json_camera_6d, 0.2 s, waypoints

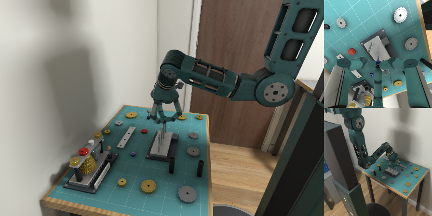R 7 50 679, -2 88 47, 31 45 -84, 11, tips 0 -15 136, 11 7 135, -11 7 136. Base. Camera 461, 3 -88 -47
{"arm": {"position": [0.007, 0.050, 0.679], "rotation": [0.950, -0.127, 0.285, 0.311, 0.448, -0.838], "gripper": 0.011, "thumb": [0.000, -0.015, 0.136], "index": [0.011, 0.007, 0.135], "middle": [-0.011, 0.007, 0.136]}, "base": [0.000, 0.000, 0.000]}

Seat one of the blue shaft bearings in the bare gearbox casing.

{"arm": {"position": [0.007, 0.056, 0.683], "rotation": [0.950, -0.127, 0.285, 0.311, 0.449, -0.838], "gripper": 0.009, "thumb": [0.000, -0.014, 0.136], "index": [0.011, 0.006, 0.136], "middle": [-0.011, 0.006, 0.135]}, "base": [0.000, 0.000, 0.000]}
